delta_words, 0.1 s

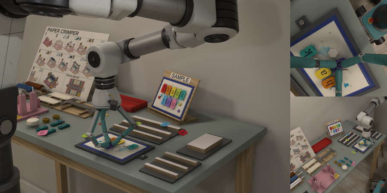R -104 515 1109, 5 100 -1, -98 5 17, 10, tips 0 -11 168, 10 6 168, -10 6 168. Base. Camera 510, 0 29 96, 100 0 0

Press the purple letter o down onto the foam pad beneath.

R down 6 close 4t500502500i498499499m502499500 B500500500
